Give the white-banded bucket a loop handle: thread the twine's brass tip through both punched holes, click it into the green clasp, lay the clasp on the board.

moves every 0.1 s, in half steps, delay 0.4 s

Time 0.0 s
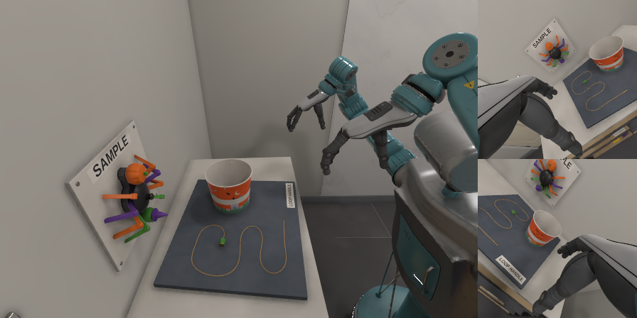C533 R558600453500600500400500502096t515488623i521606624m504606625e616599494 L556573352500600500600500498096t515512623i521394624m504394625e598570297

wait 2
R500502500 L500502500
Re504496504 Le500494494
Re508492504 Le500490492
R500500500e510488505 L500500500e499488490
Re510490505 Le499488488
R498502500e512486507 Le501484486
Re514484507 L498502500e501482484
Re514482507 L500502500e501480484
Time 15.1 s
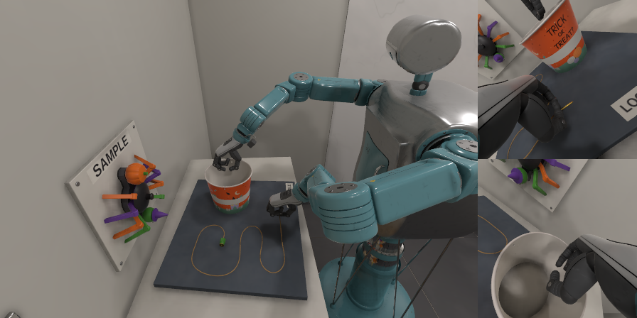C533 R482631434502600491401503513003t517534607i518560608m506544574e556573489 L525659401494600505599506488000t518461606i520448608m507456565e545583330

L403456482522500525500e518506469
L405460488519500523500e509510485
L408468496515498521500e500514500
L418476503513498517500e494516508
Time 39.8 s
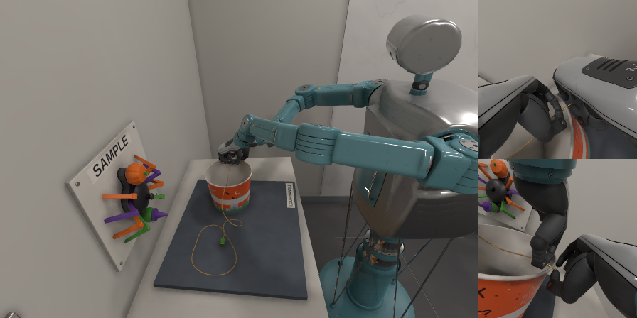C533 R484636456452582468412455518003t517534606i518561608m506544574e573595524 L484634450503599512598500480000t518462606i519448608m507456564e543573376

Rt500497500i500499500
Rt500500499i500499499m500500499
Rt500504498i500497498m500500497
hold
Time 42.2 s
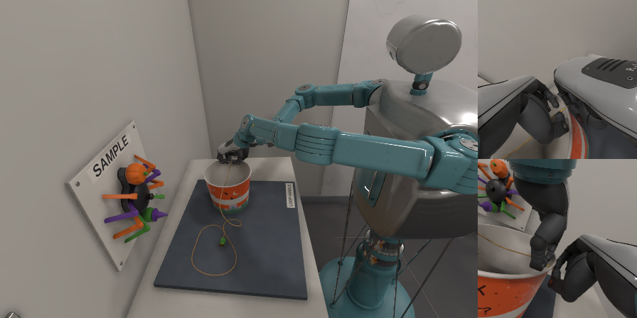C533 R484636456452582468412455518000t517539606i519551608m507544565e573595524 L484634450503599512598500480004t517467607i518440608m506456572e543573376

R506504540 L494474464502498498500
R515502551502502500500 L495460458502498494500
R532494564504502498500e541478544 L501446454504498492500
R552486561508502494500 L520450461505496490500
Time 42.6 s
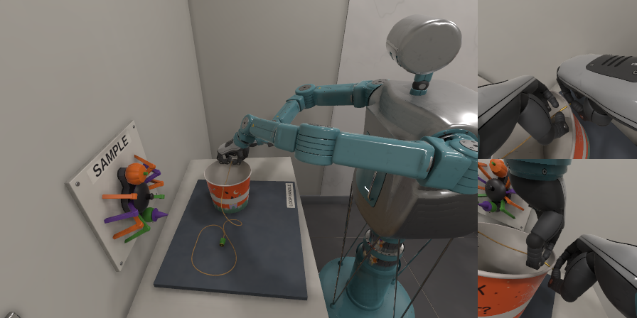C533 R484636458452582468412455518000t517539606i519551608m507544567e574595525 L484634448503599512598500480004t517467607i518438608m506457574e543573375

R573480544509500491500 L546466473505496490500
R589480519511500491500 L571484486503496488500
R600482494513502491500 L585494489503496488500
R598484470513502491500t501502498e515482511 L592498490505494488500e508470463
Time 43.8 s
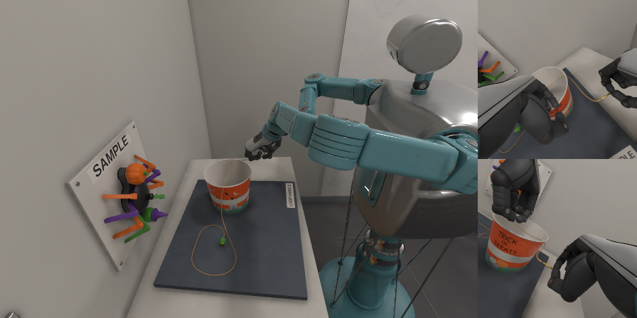C533 R519630461461590484408462513000t518539606i520551608m507544567e583587535 L515622436518596521598484487004t517467607i518439608m506457574e544558351

hold
Ri501497498
hold
L500500500
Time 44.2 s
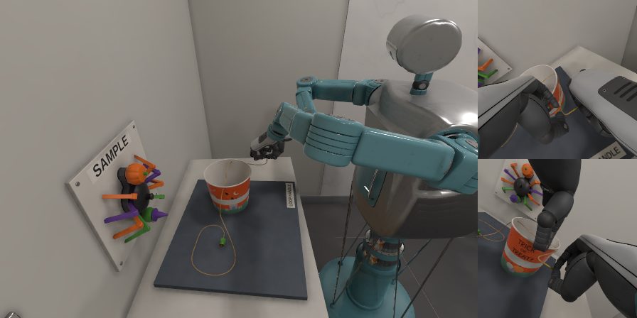C533 R520630451462591485408464513000t518539606i519551608m507544566e574587527 L518624441520596522598483487004t517467607i518439608m506457574e543559356

hold
hold
hold
L502506502500498498500
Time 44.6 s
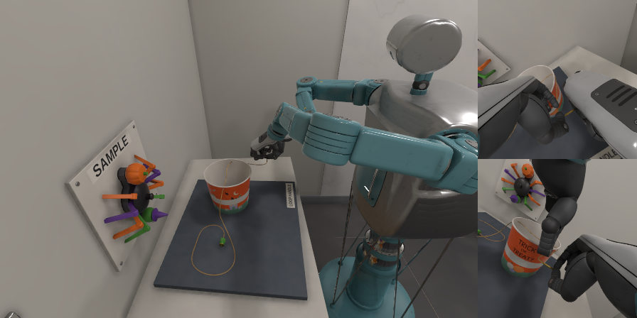C533 R520630451462591485408464513000t518539607i519551608m507544568e574587527 L519625442520596522598483487004t517467607i518439608m506457574e543559357

L502514506502498498500
L504522508502498500500
L506524508502498500500
L504520508
L502514506
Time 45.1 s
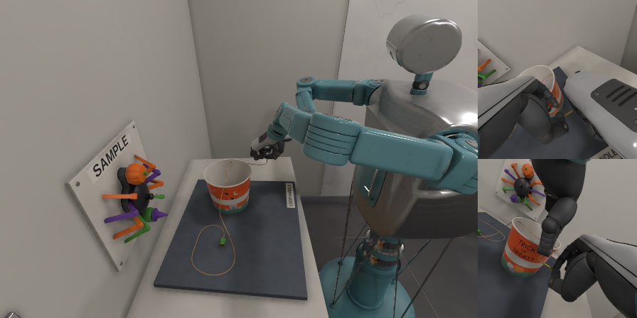C533 R520630451462591485408464513000t518539607i520551608m507544568e574587527 L519625442520596522598483487004t517467607i518439608m506457574e543560357

L500508502
hold
hold
hold
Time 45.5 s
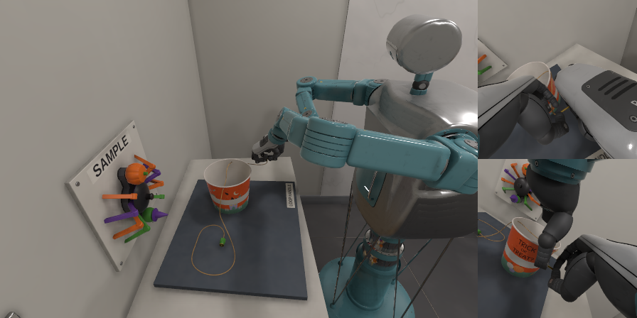C533 R520630451462591485408464513000t518539607i520551608m507544568e574587527 L520630444520595523598482488004t517467607i518439608m506457574e542562359

Lt500495500i501506500
hold
Li501506499
Li501506499
hold
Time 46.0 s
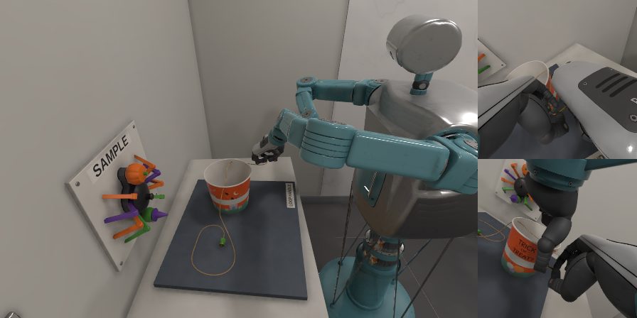C533 R520630451462591485408464513000t518539607i520551608m507544568e574587527 L520631444520595523598482489004t517467607i518439608m506457574e542563359

Lt500499500
Lt500497500i499500500
Lt500500499i500501499
Lt500498498i500503498m500500499
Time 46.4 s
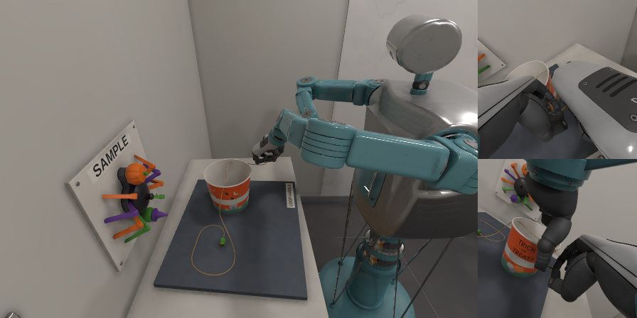C533 R520630451462591485408464513000t518539607i520551608m507544568e574587527 L520631444520595523598482489000t518462607i519446608m506457574e542563359

Li501505498m500500497
Lt501497498
Li501504498m500500497
Lm500500497
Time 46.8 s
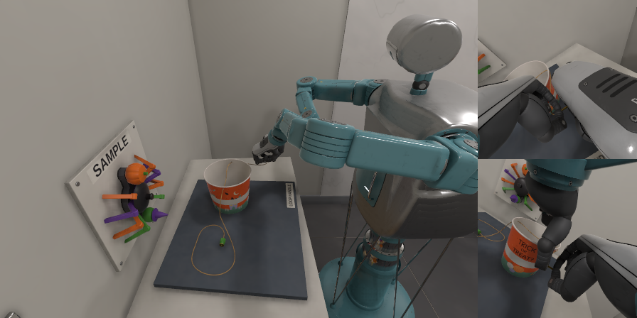C533 R520630451462591485408464513000t518539607i520551608m507544568e574587527 L520631444520595523598482489000t517461607i519447608m506457574e542563359

Lt500496498m500500497
Lm500500497
hold
Lm500500497
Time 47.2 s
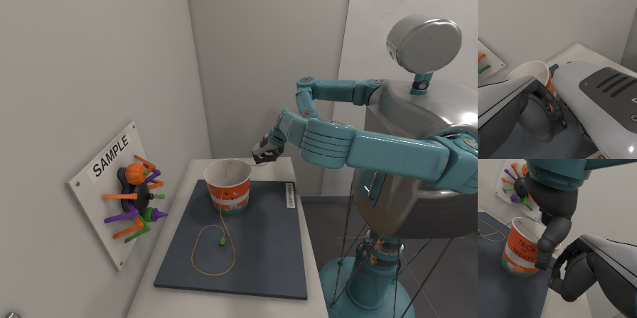C533 R520630451462591485408464513000t518539607i520551608m507544568e574587527 L520631444520595523598482489000t518462606i519449608m506456571e542563359

hold
hold
Rt501501499i500499499
Rt499500500i500499500
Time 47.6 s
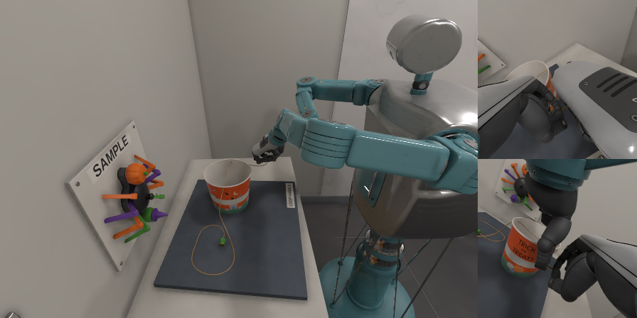C533 R520630451462591485408464513000t518539607i520551608m507544568e574587527 L520631444520595523598482489000t518462606i520449608m506456567e542563359

Rt500499500i500501500
Rt500498500i500502500
Rt500497500i500503500
Rt500496500i499506500m500500501
Rt500491500i499511500m500500504
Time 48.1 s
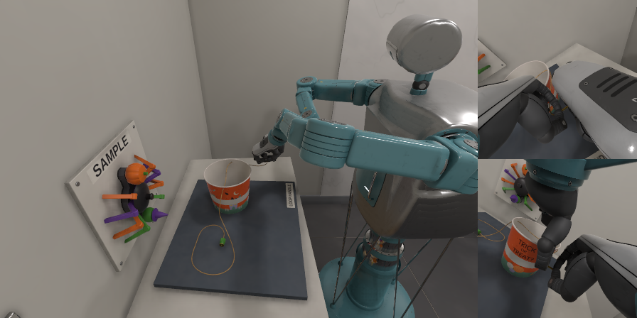C533 R520630451462591485408464513000t518538607i520551608m507544568e574587527 L520631444520595523598482489000t518462606i520449608m506456565e542563359

Rt500488501i498515500m500500505
Rt499491499
Rt500495500m500500503
Ri499502499
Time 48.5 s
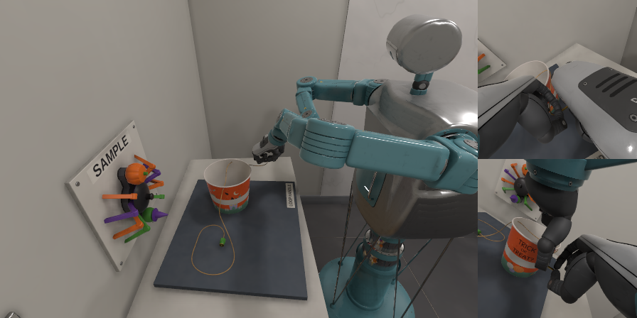C533 R520630451462591485408464513000t517536607i519555608m507544568e574587527 L520631444520595523598482489000t518462606i520449608m506456565e542563359

Rt500499500
hold
hold
R500496504
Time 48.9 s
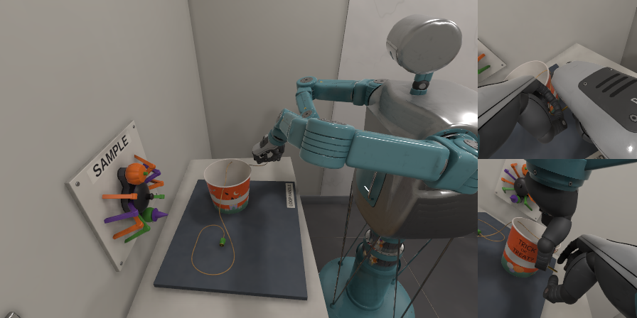C533 R520630451462591485408464513017t517525606i517569608m507544573e574587527 L520631444520595523598482489000t518462606i520449608m506456565e542563359

R501490512
R501480518502500496500 L501502488
R501468522505502490500 L500502466498500500500
R499462518507502486500 L496502436496500498500
R499466510507502486500e500478504 L494504408496502498500e507492421
R498476504505502488500e496472496 L493506392494502498500e514492407
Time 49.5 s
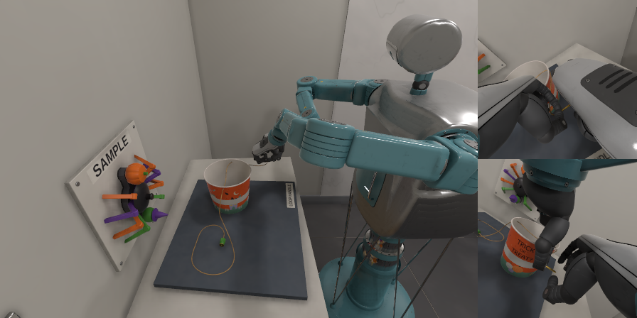C533 R520630451462591485408464513018t517524606i517570607m507544574e575586528 L520631444520595523598482489000t518462606i520449608m506456565e542563359

L493506386494502498500e520496407
R500496498500500498500 L493506388492502496500e526496406
L494506394
R500500500 L495504414494500498500
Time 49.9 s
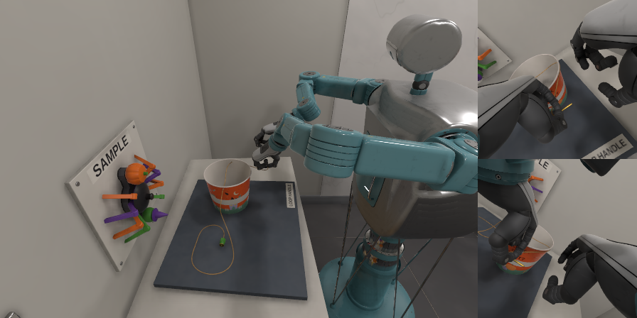C533 R520623456470595489405472513018t517524606i517570607m507544574e576581529 L519631432521595521598482489000t518462606i520449608m506456565e543562348

L497504444
L498502474
L500500492
hold
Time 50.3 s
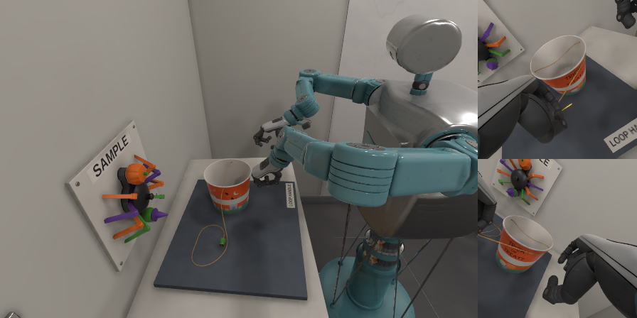C533 R520621456473596490404474513018t517524606i517570607m507544574e576578529 L518633409522596517597480488000t518462606i520449608m506456565e548562328

hold
hold
hold
hold
